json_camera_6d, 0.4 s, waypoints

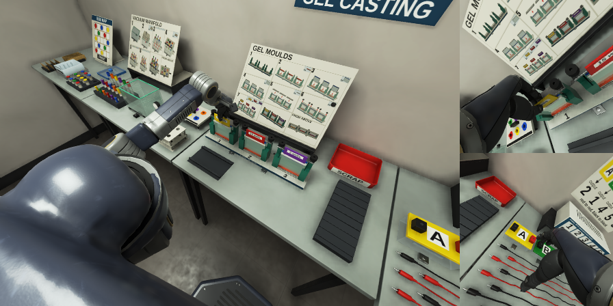R 540 241 336, 0 66 75, 60 -60 53, 96, tips 15 -12 123, 21 106 124, 4 106 125, -13 107 122, -28 104 102. L -33 -151 775, -15 54 83, -58 63 -52, 0, tips 15 -39 124, 24 -52 126, 6 -53 126, -10 -43 56, -22 -41 51. Base. Head 37 49. Camera 616, 0 -66 -75
{"right": {"position": [0.540, 0.241, 0.336], "rotation": [-0.797, -0.451, 0.401, 0.604, -0.599, 0.526], "gripper": 0.096, "thumb": [0.015, -0.012, 0.123], "index": [0.021, 0.106, 0.124], "middle": [0.004, 0.106, 0.125], "ring": [-0.013, 0.107, 0.122], "little": [-0.028, 0.104, 0.102]}, "left": {"position": [-0.033, -0.151, 0.775], "rotation": [0.803, 0.555, -0.215, -0.575, 0.630, -0.522], "gripper": 0.000, "thumb": [0.015, -0.039, 0.124], "index": [0.024, -0.052, 0.126], "middle": [0.006, -0.053, 0.126], "ring": [-0.010, -0.043, 0.056], "little": [-0.022, -0.041, 0.051]}, "base": [0.000, 0.000, 0.000], "head": [0.647, 0.850]}

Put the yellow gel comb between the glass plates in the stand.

{"right": {"position": [0.540, 0.241, 0.336], "rotation": [-0.797, -0.452, 0.400, 0.604, -0.599, 0.526], "gripper": 0.096, "thumb": [0.015, -0.012, 0.123], "index": [0.021, 0.106, 0.124], "middle": [0.004, 0.106, 0.125], "ring": [-0.013, 0.107, 0.122], "little": [-0.028, 0.104, 0.102]}, "left": {"position": [-0.032, -0.151, 0.775], "rotation": [0.803, 0.556, -0.215, -0.575, 0.629, -0.523], "gripper": 0.008, "thumb": [0.015, -0.034, 0.125], "index": [0.024, -0.058, 0.125], "middle": [0.006, -0.059, 0.126], "ring": [-0.010, -0.043, 0.055], "little": [-0.021, -0.041, 0.051]}, "base": [0.000, 0.000, 0.000], "head": [0.647, 0.850]}
